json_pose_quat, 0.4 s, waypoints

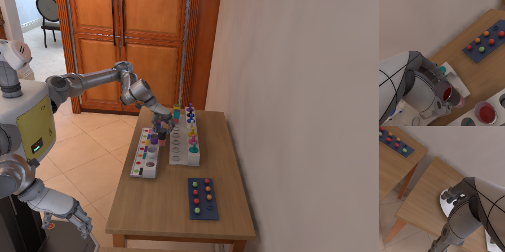R 406 -388 226, 0 0 -100, 100 0 0, 104, tips 9 -10 133, 25 112 135, 7 113 135, -11 113 131. L 595 228 190, 1 0 -100, -100 -2 -1, 35, tips 14 -24 134, 26 -76 135, 7 -75 135, -11 -45 61. Base. Camera 728 -884 908, 0 86 -52, 99 6 10
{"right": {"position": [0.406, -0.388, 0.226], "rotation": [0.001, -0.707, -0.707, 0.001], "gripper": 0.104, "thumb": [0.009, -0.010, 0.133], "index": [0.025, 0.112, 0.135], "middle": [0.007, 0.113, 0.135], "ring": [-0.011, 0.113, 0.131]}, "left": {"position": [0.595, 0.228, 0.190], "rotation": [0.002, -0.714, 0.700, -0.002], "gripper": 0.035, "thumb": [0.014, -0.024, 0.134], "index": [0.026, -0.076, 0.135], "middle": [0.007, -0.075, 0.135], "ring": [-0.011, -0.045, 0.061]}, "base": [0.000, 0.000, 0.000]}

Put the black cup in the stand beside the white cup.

{"right": {"rotation": [0.001, -0.707, -0.707, 0.000]}, "left": {"position": [0.566, 0.145, 0.202], "rotation": [-0.001, -0.698, 0.716, 0.001], "gripper": 0.021, "thumb": [0.015, -0.039, 0.131], "index": [0.024, -0.068, 0.134], "middle": [0.007, -0.069, 0.133], "ring": [-0.011, -0.046, 0.060]}, "base": [0.000, -0.001, -0.001]}
